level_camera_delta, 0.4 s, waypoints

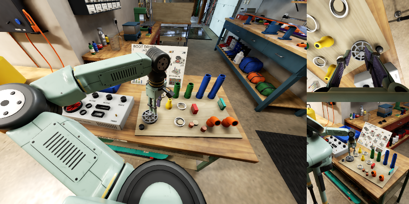R 12 400 352, 0 100 0, -62 0 -78, 38. Base. Camera 518, 0 72 69, 100 0 0

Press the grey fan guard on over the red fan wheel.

R523534498500500499500 B500500500
